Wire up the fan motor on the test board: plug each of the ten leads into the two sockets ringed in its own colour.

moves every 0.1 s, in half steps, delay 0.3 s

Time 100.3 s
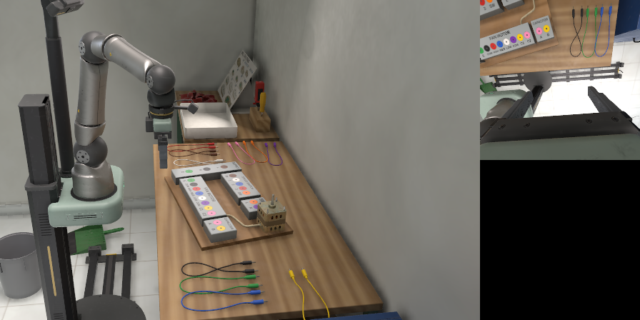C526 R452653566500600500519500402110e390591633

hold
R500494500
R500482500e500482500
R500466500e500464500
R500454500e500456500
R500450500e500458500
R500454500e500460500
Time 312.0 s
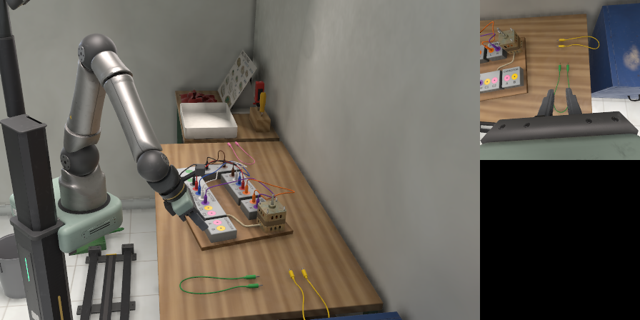C526 R485683527553582519526506404023e409581573

R532518503536560504503
R530520503536560504500
R528522503538560504500
R526522502538560502500
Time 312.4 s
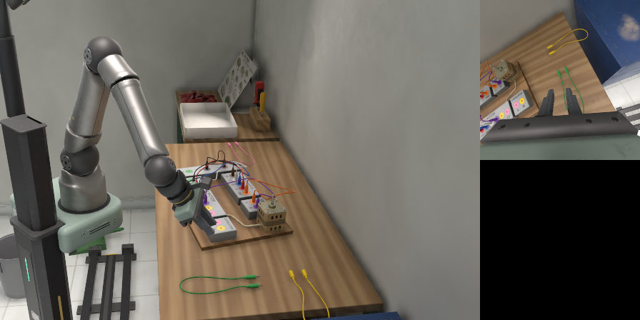C526 R491686527556581517490526404023e413582573

R522526502538558502500
R520530503540558501500
R518530501540558501500
R514532500540556501500
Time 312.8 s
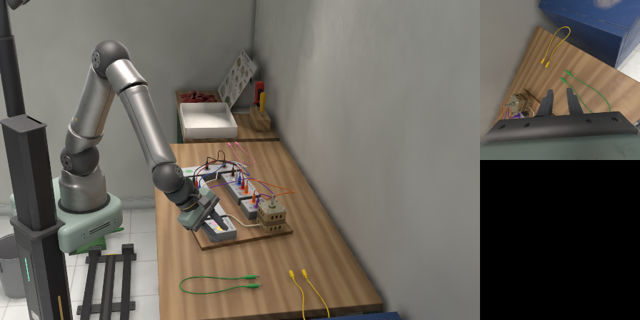C526 R498691528561578512445552435026e418584572

R514532500541556499500
R516532501543556497500
R516532501543556497500
R514532500543554497500
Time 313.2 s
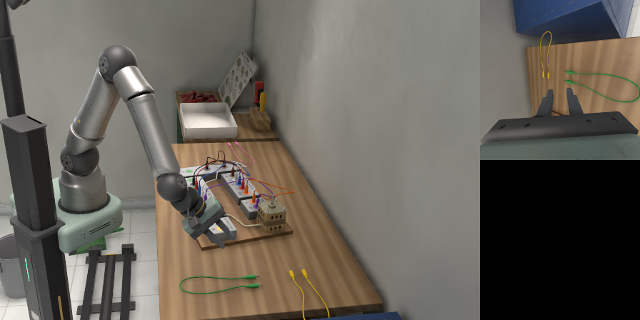C526 R502698529565576508426565483026e423587570

R514532500543554495503
R516532501545554495500
R516532503545552495500e516518478
R514532500546552494500
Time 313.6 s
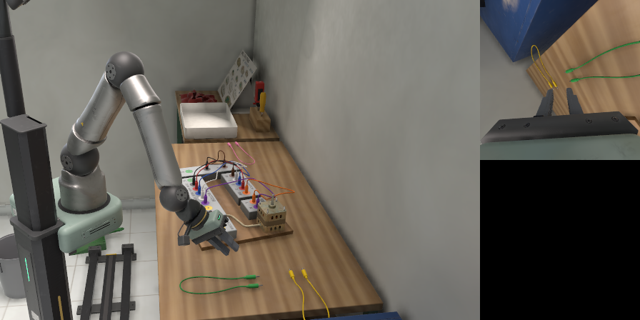C526 R505705529569573504431563537026e428591567

R514532500546552494500
R516532503546550494500
R514530502546548492500
R512526500542542493500
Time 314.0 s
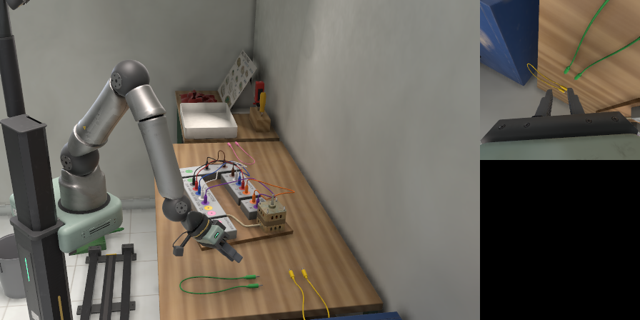C526 R509711529572570501454547575029e432595563

R510522500534534493500
R508516499523524496500
R504510501514516498500
R502504500506508499500
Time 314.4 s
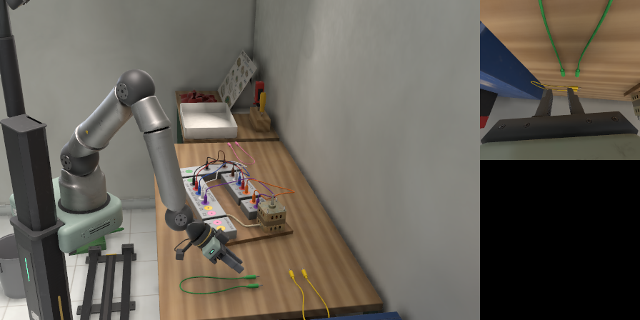C526 R512719529575566496493513599029e436600559

hold
hold
hold
hold
